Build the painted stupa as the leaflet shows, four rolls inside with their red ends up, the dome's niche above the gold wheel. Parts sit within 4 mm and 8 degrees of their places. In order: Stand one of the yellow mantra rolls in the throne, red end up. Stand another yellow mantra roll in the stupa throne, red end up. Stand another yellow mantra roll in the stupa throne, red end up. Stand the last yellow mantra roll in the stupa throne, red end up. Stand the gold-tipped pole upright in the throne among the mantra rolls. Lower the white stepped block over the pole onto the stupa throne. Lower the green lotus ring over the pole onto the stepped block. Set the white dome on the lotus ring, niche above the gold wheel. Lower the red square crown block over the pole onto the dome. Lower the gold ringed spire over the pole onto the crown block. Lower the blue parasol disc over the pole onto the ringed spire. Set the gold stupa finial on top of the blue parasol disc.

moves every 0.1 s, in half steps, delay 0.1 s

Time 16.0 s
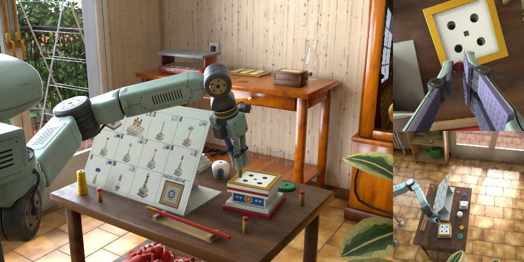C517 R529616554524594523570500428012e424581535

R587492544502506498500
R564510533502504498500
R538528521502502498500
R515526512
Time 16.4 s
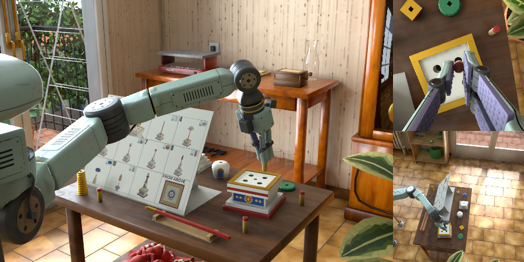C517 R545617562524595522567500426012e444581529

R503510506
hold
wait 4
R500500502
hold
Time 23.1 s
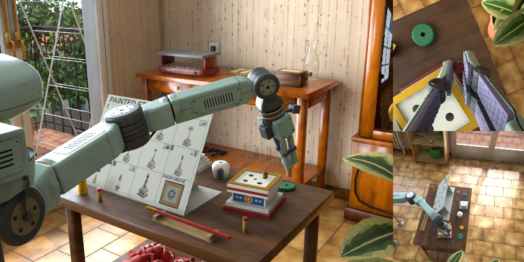C517 R559618562532592520552500415012e457583523

R414468525498482502500
R410494526498480500500
R424518522500482500500
R452540514500490502500
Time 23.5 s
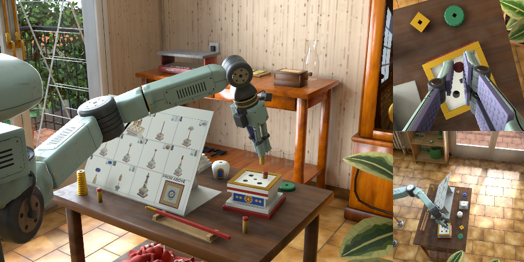C517 R540612567530592525564500423012e440580530

R479540505498496502500
R496522501
hold
R500500500
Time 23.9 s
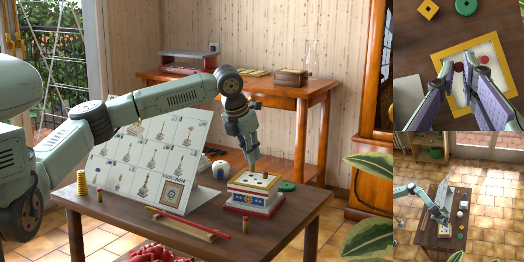C517 R536619568528593525566500425012e433583533

hold
R498502498502500502500
R497506494506500503500
R497508494506500503500
R496508497
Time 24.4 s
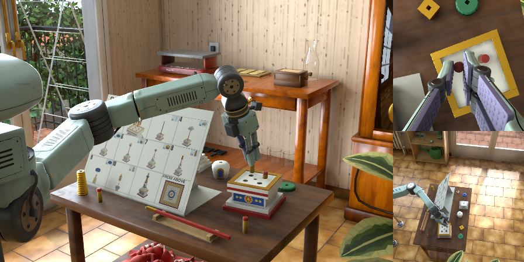C517 R536619567527593526566502425012e433583533

R498508500
R500510500
R500516500
R500524500
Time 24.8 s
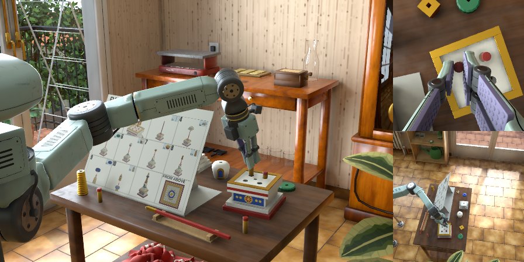C517 R535621567526593527566503425012e432584533

R500526500
R500522500
R500514500
R500506500
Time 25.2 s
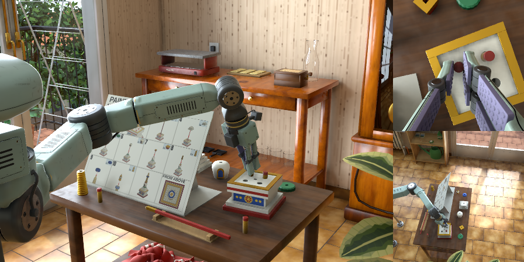C517 R535626567526593527566503425012e432586534

hold
hold
R500500500500500500515
hold
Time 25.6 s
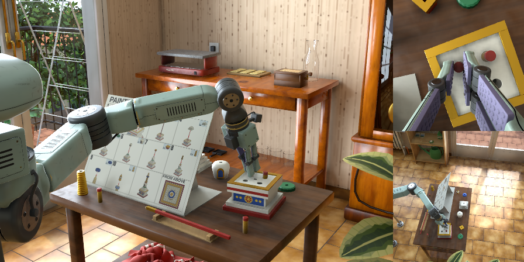C517 R535627567526593527566503425012e432586534

hold
hold
hold
hold
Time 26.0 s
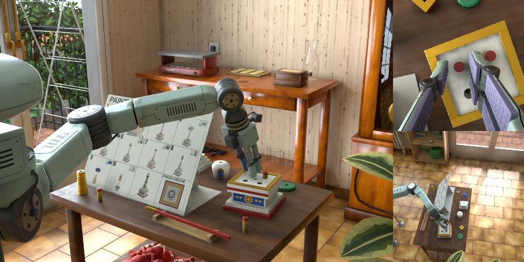C517 R535627567526593527566503425027e432586534

R498486498
R495462493
R490454472500504500500
R482468439498510500500
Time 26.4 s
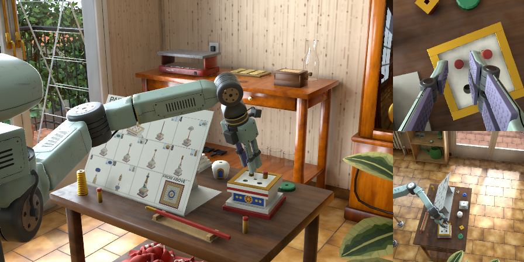C517 R535622566527592527566503425027e431585534

R479492418498514500500
R480512411498516500500
R484524409496514501500
R488530408496514501500e485520506
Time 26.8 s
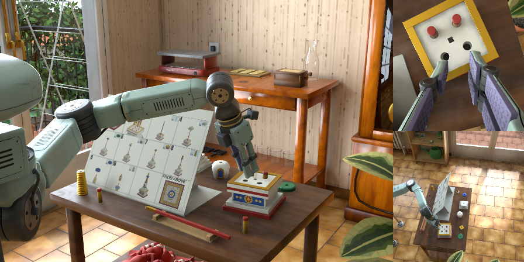C517 R530621548530593524558502419027e424583535

R490534408498514500500e493522505
R490536410498514500500
R491532418496514501500
R493526432496512501500
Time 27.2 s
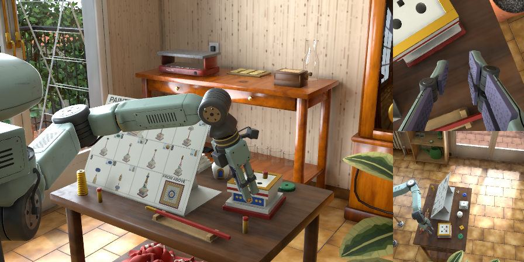C517 R528628529532593520549501413027e422586536

R496516457498508500500
R497508479498504500500
hold
hold
